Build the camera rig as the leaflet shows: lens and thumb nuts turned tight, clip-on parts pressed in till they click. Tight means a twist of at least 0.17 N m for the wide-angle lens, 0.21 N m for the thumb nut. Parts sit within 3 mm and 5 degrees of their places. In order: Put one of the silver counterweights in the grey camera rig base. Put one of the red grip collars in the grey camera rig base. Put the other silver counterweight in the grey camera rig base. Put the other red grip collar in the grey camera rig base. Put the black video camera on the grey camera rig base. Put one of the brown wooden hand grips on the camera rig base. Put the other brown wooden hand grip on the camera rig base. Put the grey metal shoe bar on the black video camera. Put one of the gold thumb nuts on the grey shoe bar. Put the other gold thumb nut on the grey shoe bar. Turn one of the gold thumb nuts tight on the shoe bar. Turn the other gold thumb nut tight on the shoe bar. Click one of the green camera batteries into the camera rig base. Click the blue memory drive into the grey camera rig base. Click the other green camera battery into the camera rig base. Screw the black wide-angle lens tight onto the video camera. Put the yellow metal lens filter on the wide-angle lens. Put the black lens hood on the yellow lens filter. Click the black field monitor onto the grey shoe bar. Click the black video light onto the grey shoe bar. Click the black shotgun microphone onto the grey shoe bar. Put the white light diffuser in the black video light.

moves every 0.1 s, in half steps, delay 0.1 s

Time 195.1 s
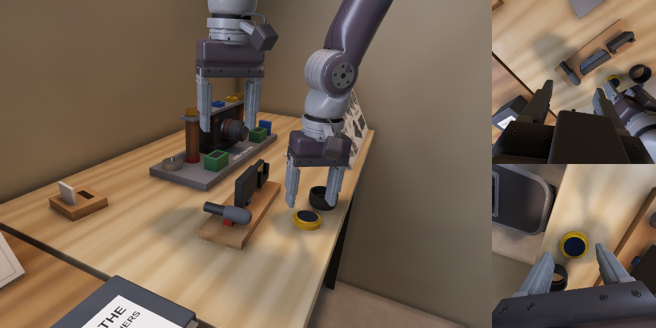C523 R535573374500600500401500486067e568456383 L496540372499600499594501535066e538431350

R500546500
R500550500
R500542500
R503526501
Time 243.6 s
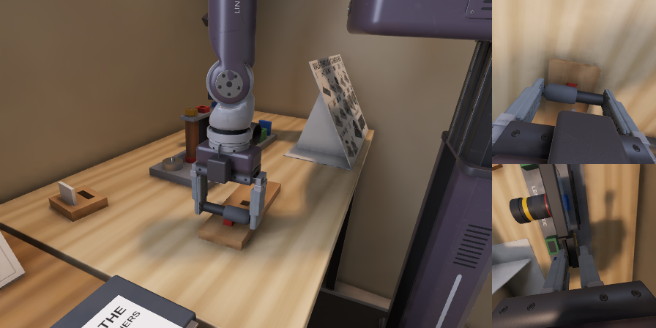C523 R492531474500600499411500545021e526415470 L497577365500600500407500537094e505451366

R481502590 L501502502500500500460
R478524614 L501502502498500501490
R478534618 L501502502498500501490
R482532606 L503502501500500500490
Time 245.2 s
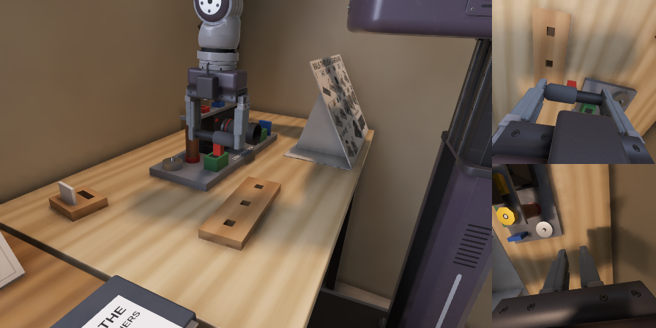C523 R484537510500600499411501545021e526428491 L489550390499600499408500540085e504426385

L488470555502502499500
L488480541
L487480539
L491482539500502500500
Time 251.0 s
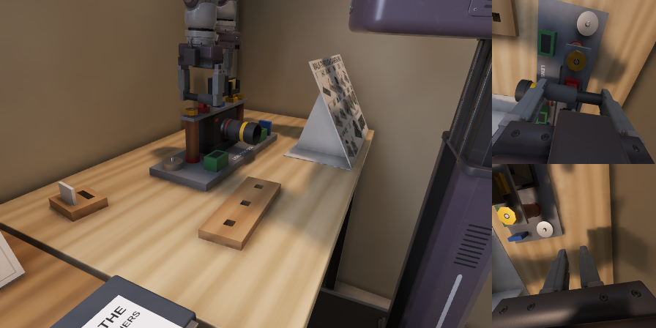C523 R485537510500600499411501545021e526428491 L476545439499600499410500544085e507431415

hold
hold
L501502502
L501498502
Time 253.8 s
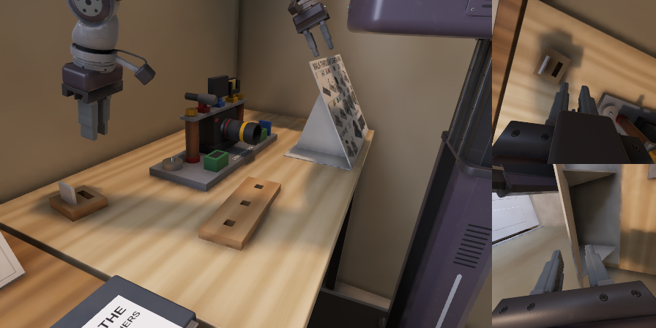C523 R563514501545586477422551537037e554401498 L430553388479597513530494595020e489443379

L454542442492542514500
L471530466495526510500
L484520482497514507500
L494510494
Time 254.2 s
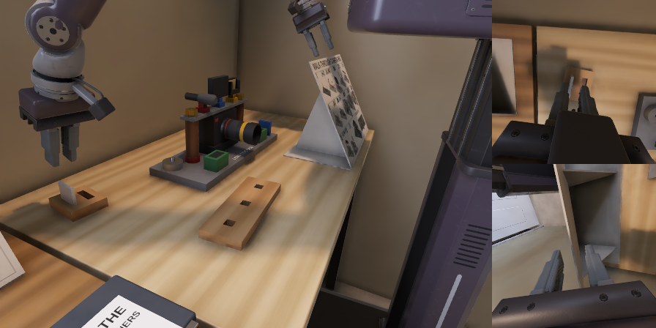C523 R563514501546586478422551537037e554401498 L421561377476596515555501583020e486457370

L502504499499502503500
hold
hold
R502502499 L502528499500498500500
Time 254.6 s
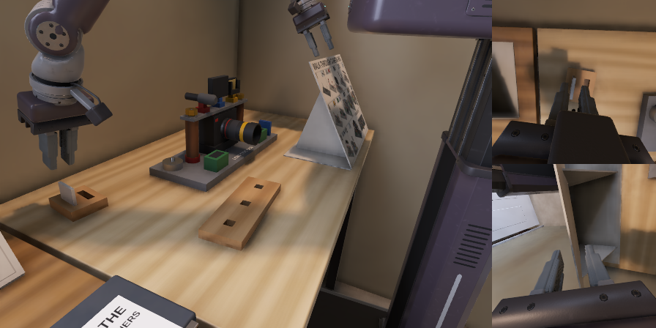C523 R563514501546586478422551537037e554401498 L421561376475595515557502582020e486459369

L502554499501498497500
L504560500
L502548499
L503528501
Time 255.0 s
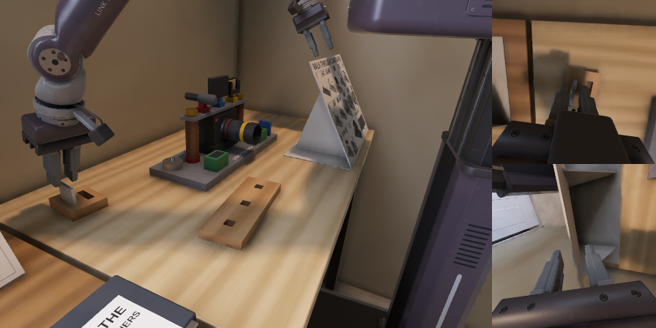C523 R563514501546586478422551537037e553401498 L421571376476596515556501583020e486467369

L503510501
hold
hold
L500500500500500500481
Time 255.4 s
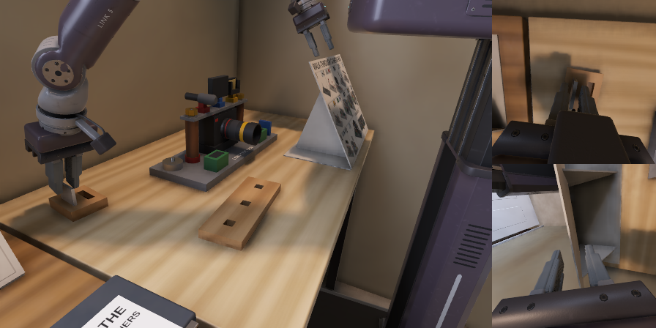C523 R563514501546586478422551537037e554401498 L421573376476596515556501583020e486471369

hold
L502502499
hold
hold
hold
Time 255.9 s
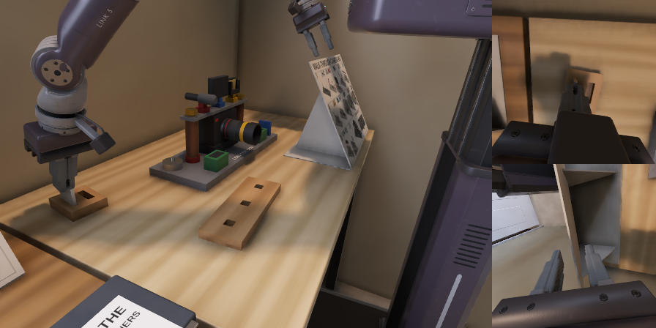C523 R563514501546586478422551537037e553401498 L421573376476596515556501583005e486471369

L503496501
L503486501
L504462502
L511442510500504500500
L527430535499514498500
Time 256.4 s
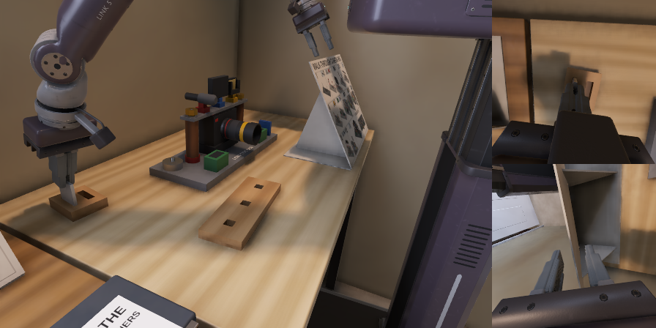C523 R563514501546586478422551537037e553401498 L421570377476596515556501583005e486466369

L549430562495526496500
L564430582495534496500
L571430593495538496500
L573434596496540493500
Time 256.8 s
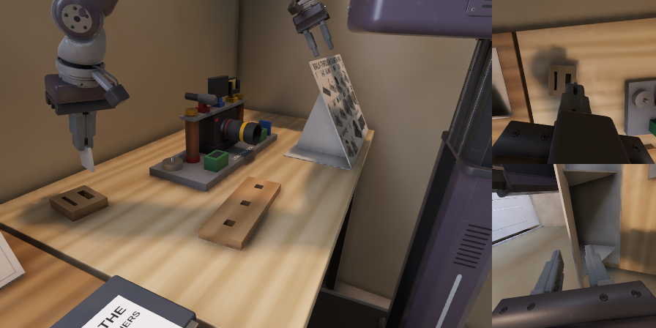C523 R563514501546586478422551537037e553401498 L430554388479596517569503572005e489448376

L576434597496542493500
L576436597498542494500
L576438597500542496500
L576440597500542496500
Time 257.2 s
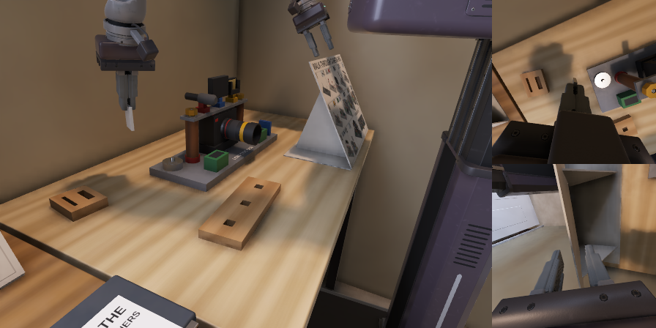C523 R563514501546586478422551537037e553401498 L445540408487597518587502549005e497431387

L578440600501544494500
L579442602502544496500
L578446600502544496500
L579448602502544496500
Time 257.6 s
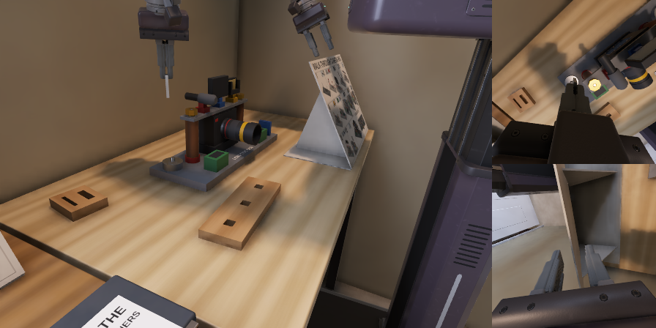C523 R563514501546586478422551537037e553401498 L460527429495598521598501521005e507420396

L580450603505544497500
L583454604507546496500
L583460604508546497500
L580472603508544497500
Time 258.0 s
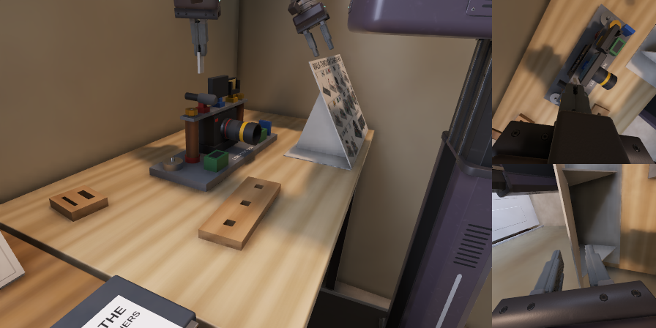C523 R563515501546586478422551537037e553401498 L477516450504597523599499489005e516414405

L577488598508542497500
L560514576508534497500
L542538551506524498500
L521538525
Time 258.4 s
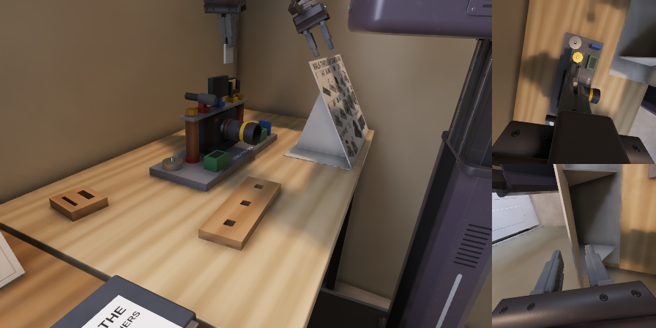C523 R563515501546586478422551537037e553401498 L492514470512596524592498460005e521416415

L507528507503504501500
L502514499
hold
hold
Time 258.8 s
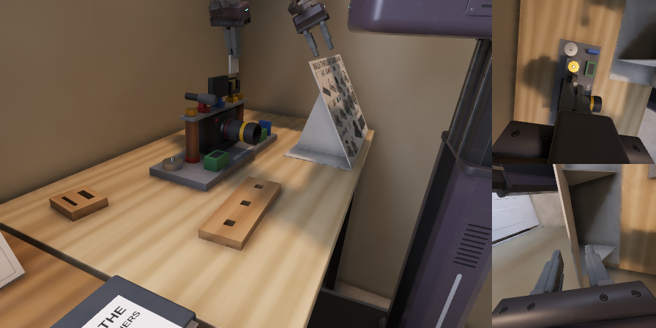C523 R563515501546586478422551537037e553401498 L494520474514596525589499455005e520420418

hold
L502504496510500496500
L501506494517498494500
L502506492521498492500
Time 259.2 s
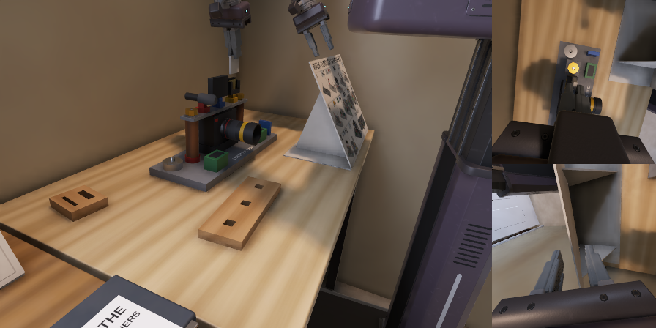C523 R563515501546586477422551537037e553401498 L495520474515594529590499456005e520421417

L502506492521500492500
L501516494516500495500
L501526497
L497520499
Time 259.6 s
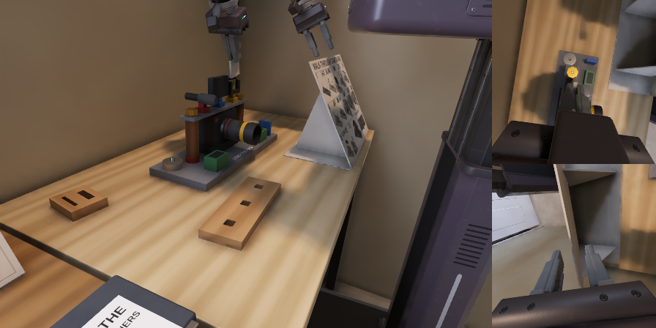C523 R563514501546586478422551537037e553401498 L495523472520589540590500456005e519423413

L494508499
L493500493
L494500487498500501500
L497504492492500505500
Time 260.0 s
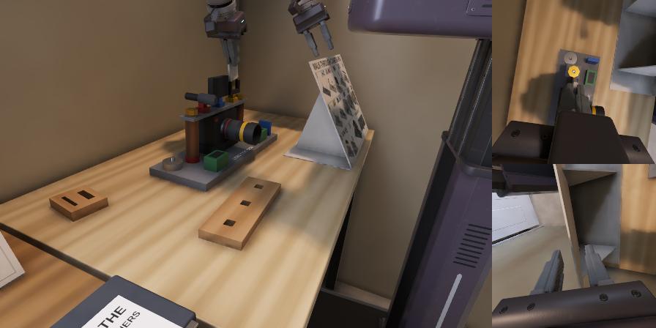C523 R563515501546586477422551537037e553401498 L494525472520589540590500456005e517425413

L500508500482500509500
L505510504479500511500
L506510506482500509500
L507508503490500506500
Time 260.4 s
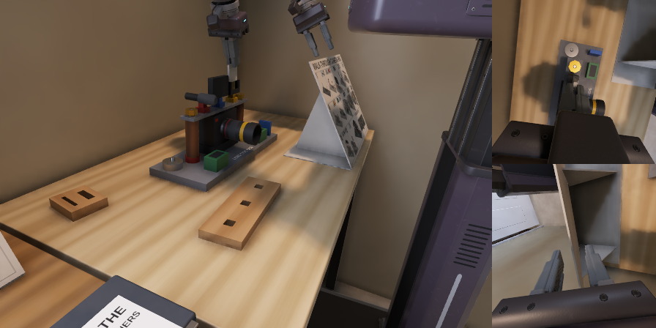C523 R563515501546586477422551537037e553401498 L494526473514595529590500456005e518424417

L504506500495500503500
hold
L503502498
hold
hold
